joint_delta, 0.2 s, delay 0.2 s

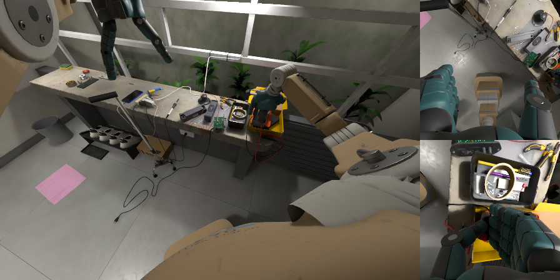R joints 19 55 88 51 -91 39, 543 -543 107, 25 -4 -97, 79 -57 23, 3, tips 0 -20 180, 43 9 183, 14 9 183, -14 9 183, -43 9 183. L joints 113 1 5 23 -108 115, 661 -33 435, 1 0 -100, 0 -100 0, 156, tips 0 97 180, 43 -93 183, 14 -93 183, -14 -93 183, -43 -93 183. Torso joints 462. Camera 101 -37 635, 57 -26 -78, -42 -91 0

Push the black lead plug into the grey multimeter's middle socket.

R494506513506497509506t500497500i500504500m500504500r500504500l500504500 L500500501500500500500
